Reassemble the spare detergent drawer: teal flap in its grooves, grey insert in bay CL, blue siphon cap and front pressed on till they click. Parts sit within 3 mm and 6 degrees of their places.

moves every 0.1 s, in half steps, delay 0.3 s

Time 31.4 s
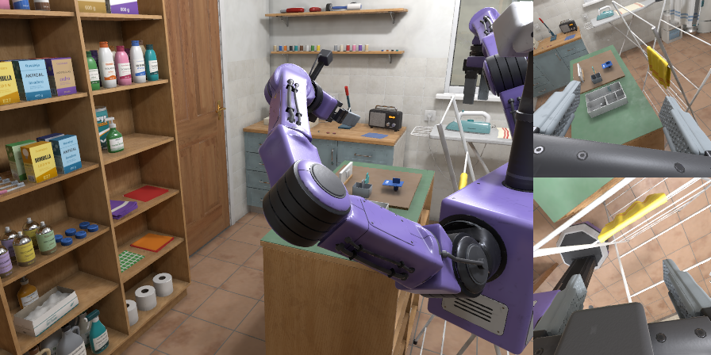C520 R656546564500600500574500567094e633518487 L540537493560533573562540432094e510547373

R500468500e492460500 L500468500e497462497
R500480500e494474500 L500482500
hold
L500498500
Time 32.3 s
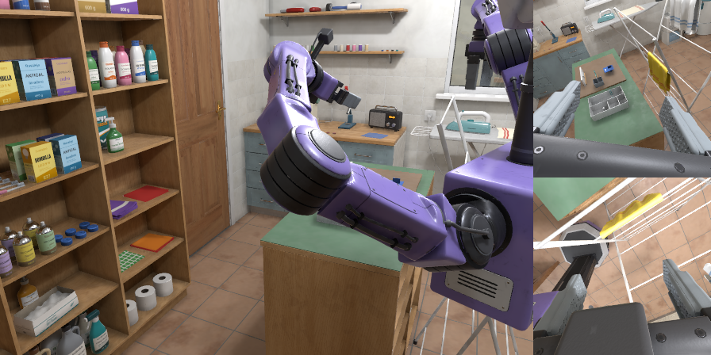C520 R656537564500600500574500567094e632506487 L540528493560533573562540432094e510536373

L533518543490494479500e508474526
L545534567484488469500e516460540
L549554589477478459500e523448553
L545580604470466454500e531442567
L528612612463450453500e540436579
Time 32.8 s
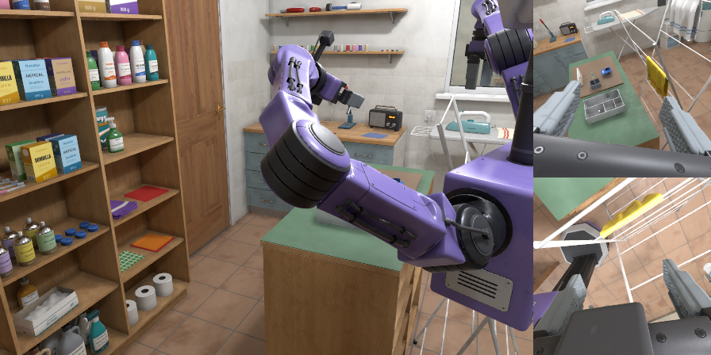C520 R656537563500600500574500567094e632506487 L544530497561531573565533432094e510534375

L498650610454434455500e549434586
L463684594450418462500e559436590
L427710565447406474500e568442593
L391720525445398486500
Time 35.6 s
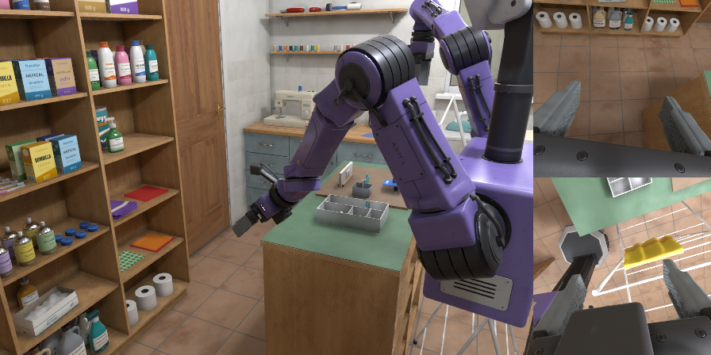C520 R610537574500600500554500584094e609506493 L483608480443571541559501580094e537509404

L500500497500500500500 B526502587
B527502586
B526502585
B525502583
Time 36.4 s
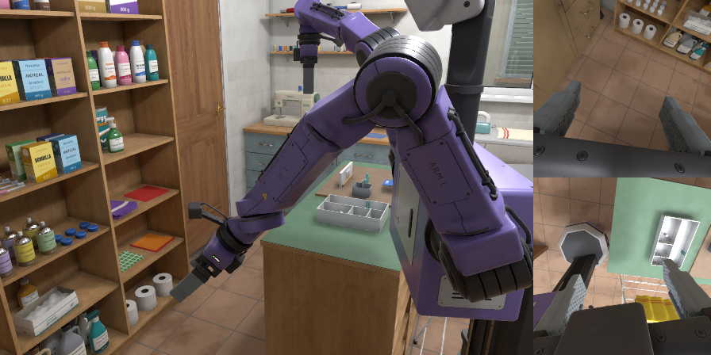C520 R524537561500600500509500600094e562506489 L455609419431572510515500599094e538509377

R504500501 L501498501 B516501552
B513501543
B511501534
L501498504 B508501526
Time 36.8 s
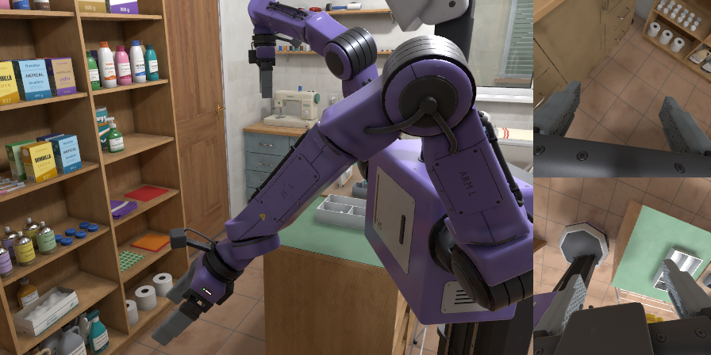C520 R493537545500600500491500600094e543506481 L453609392430572497496500600094e542509366

R503498503 B504501515
R504500504 B502501505
L503498503 B503501498
B507501493
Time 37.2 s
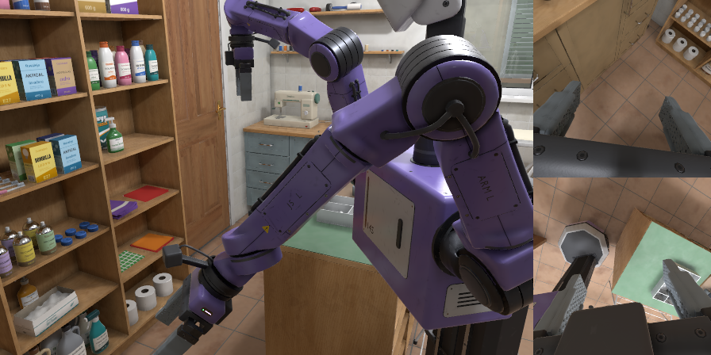C520 R480537535500600500481500598094e534506475 L453609379431572491487500599094e546509361

B512500488
B517500482
B521500477
L496502501 B525500473
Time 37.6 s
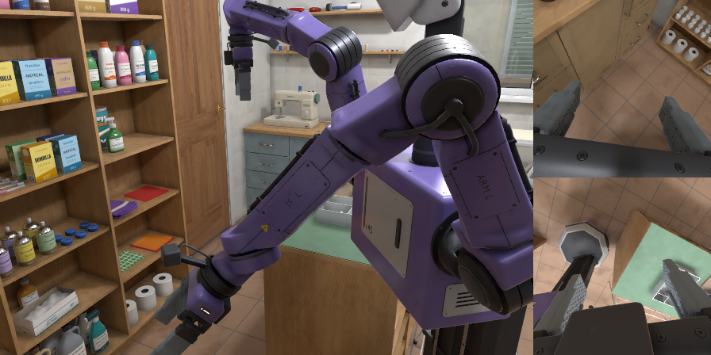C520 R480537536500600500482500598094e533506475 L452608380430571491487500599094e544509361

R500500503 L499500504500502500500 B530500469
B535499464
B539499458
B543498455
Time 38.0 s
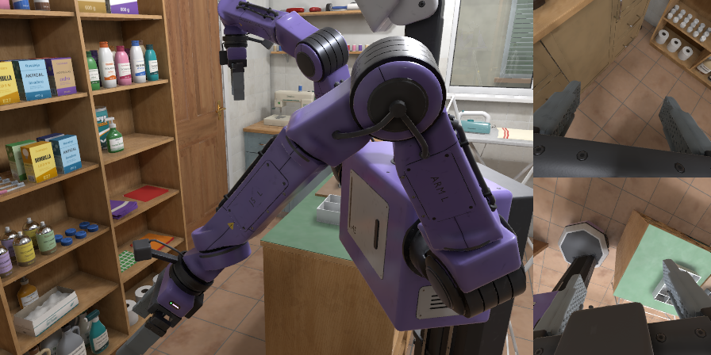C520 R476537540500600500488500599094e527506476 L439609386430571495493500600094e532509362

R496502501 B546498452
B550497448
R501500501 B554497446
B558497443
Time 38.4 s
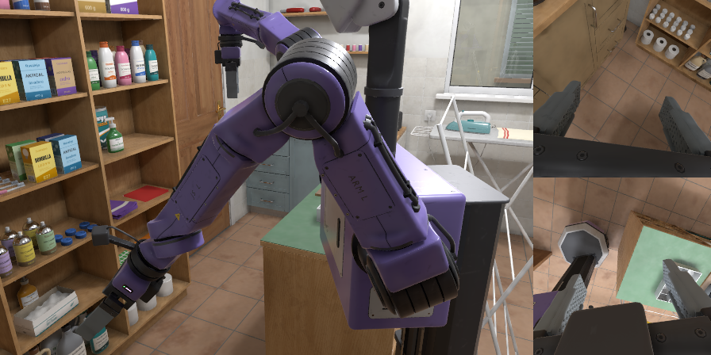C520 R472537549500600500498500600094e516506480 L419608400430571503505500600094e510510365

B561496441
B564496437
B566495436
B569495435
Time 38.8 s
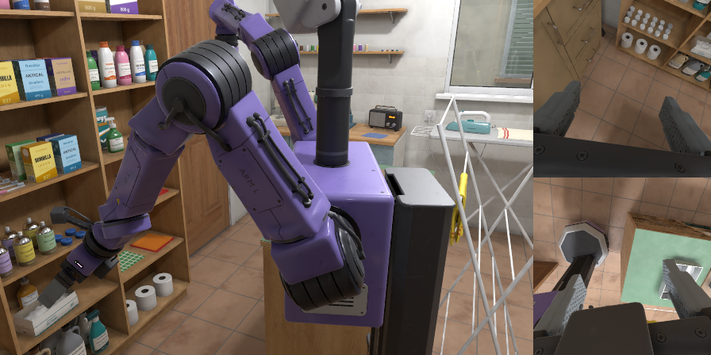C520 R468537563500600500515500599094e498506489 L390608426432571515522500598094e470510377

L501500504 B571495433
B573495433
R500502503 B575494430
B577494429
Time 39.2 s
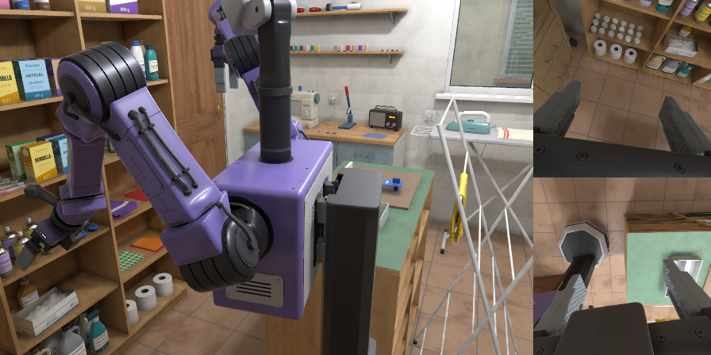C520 R466537578500600500531500595094e486506498 L367609455435571526537500593094e443510391

B579494429
B579494429
B580494427
B580494426
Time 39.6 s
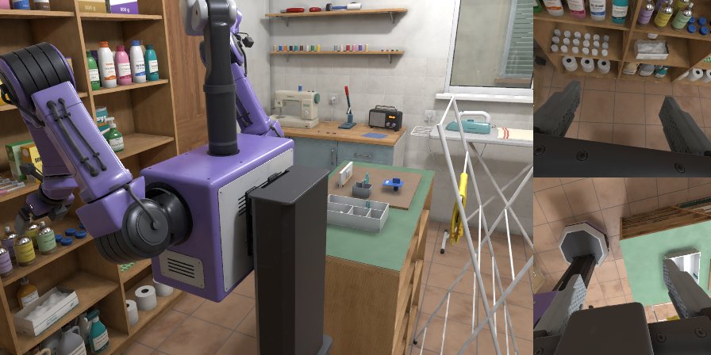C520 R467537596500600500550500587094e470506514 L345609496442571539555500583094e407510418

B581494426
B581494426
B581494426
B580494426
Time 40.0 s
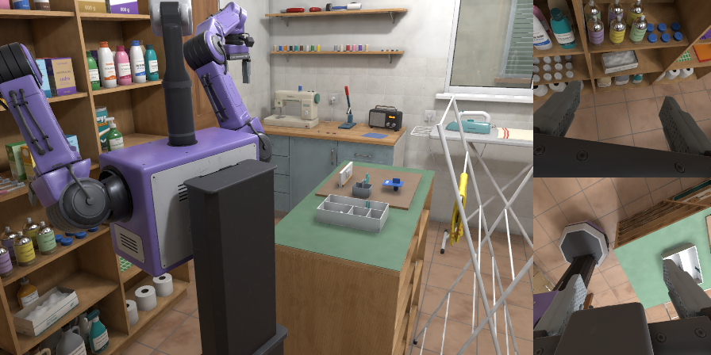C520 R471537615500600500567500574094e456506534 L330609543451571550572500570094e374510454

B579494426
L503498500 B578494428
B577494429
B575494431
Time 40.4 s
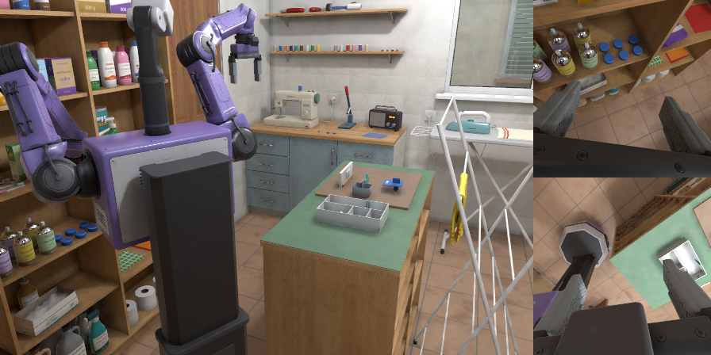C520 R479537633500600500581500558094e447506557 L326609593463571559585500553094e350510496

R503500500 B573494433
B572495436
B570495439
B567496441
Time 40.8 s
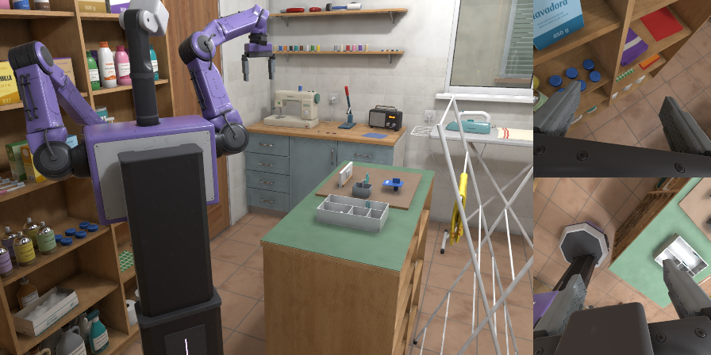C520 R492537650500600500593500538094e444506585 L335609646478571566595500532094e334510552

B563496443
B561496447
B558497449
L500498497 B555497454
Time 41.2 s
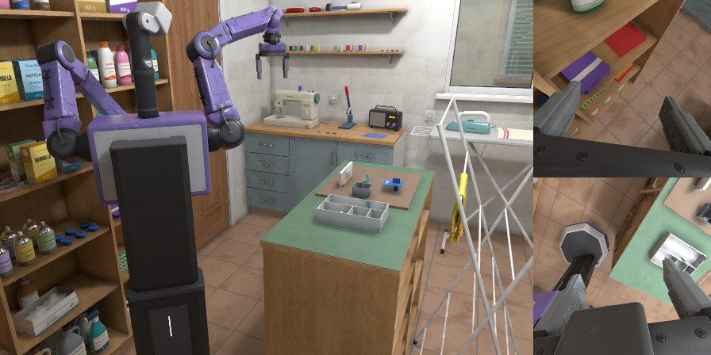C520 R503537660500600500597500522094e445506601 L347609681489572569599500516094e332510583

R500500500 B551497456
B547498459
B543498465
B539499468
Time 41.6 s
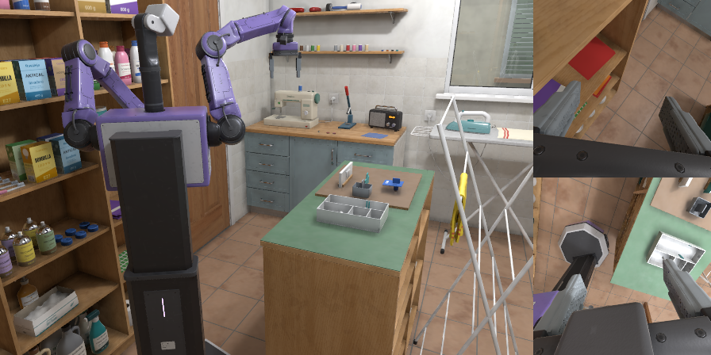C520 R516537666500600500600500507094e449506619 L365609712500571570600500501094e334510619

R499498496 B536499471
B531499475
B527499479
B522500484
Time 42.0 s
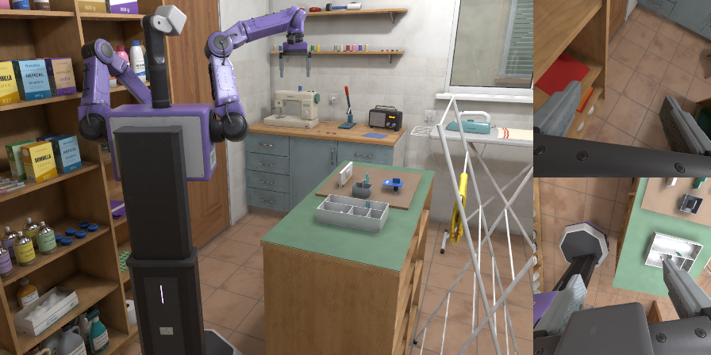C520 R527537671500600500600500494094e455506634 L382609735508571569599500488094e341510650

R499498499 L497498497 B518500487
B514500489
B509500491
B504500496
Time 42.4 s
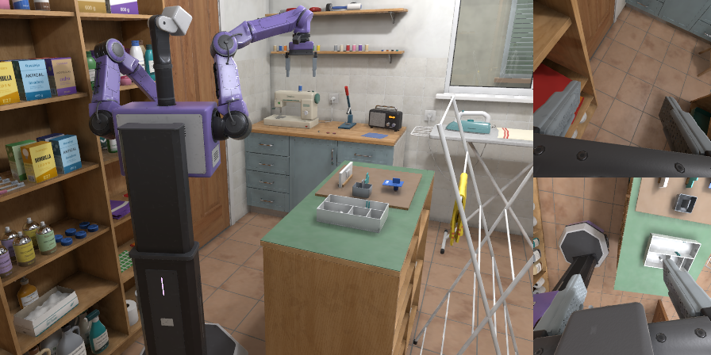C520 R531537674500600500599500489094e458506639 L391609745512572569599500483094e345510661

B501500496
B501500492
B501500485
B501500479
